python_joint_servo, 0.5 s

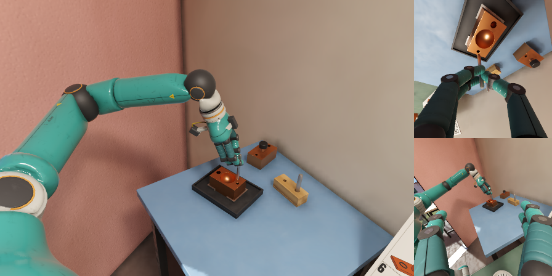R joints 33 49 32 137 112 -64 86, 392 -169 273, 35 93 -9, 90 -36 -26, 126, tips 0 -75 146, 12 74 147, -12 74 147. L joints 94 80 -49 102 -91 78 85, 591 257 147, 36 -20 -91, 75 65 15, 0, tips 0 5 145, 12 -4 145, -12 -11 147. Torso joints 379. Base. Camera 161 -228 656, 47 68 -57, 82 -57 0
right.servo_j([0.573, 0.856, 0.557, 2.398, 1.947, -1.119, 1.497])
right.gripper.move(0.126)
right.move_thumb(0.000, -0.075, 0.146)
right.move_index(0.012, 0.074, 0.147)
right.move_middle(-0.012, 0.074, 0.147)
left.servo_j([1.640, 1.399, -0.863, 1.786, -1.584, 1.366, 1.485])
left.gripper.move(0.000)
left.move_thumb(0.000, 0.005, 0.145)
left.move_index(0.012, -0.004, 0.145)
left.move_middle(-0.012, -0.011, 0.147)
torso.move(0.379)
base.move(0.000, 0.000, 0.000)

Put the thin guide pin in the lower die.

left.servo_j([1.598, 1.399, -0.865, 1.780, -1.582, 1.325, 1.472])
left.move_thumb(0.000, -0.001, 0.142)
left.move_index(0.012, -0.003, 0.145)
left.move_middle(-0.012, -0.002, 0.143)
